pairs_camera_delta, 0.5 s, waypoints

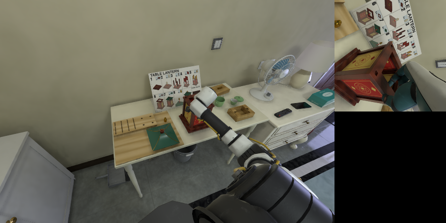R 217 -31 828, 46 50 74, -35 -66 67, 10, tips 16 30 124, 15 65 125, 6 45 63, -10 43 56, -20 38 54. Base. Head -34 43. Camera 752, 0 -73 -69

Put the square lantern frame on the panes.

position x=+0 y=+2 z=+1 rotation rx=+0.2 ry=+0.0 rz=+0.0 grip=-10 thumb thumb_x=+1 thumb_y=-1 thumb_z=+0 index index_x=+0 index_y=+1 index_z=+0 middle middle_x=+0 middle_y=-1 middle_z=+0 ring ring_x=+0 ring_y=+0 ring_z=-1 little little_x=+1 little_y=+0 little_z=+0 | base forward=+0 left=+0 turn_left=+0.0
